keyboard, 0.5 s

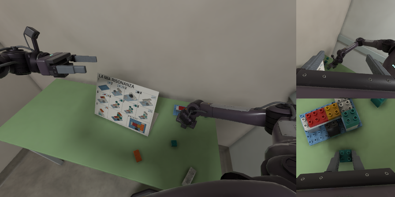R 246 729 428, 21 91 36, 86 0 -51, 30. L -199 234 363, 100 7 7, 9 -30 -95, 110. Base. Head -16 48. Camera 751, 0 75 67, 100 0 0

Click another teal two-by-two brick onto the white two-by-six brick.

R> d9 r56 w15 q2 x30
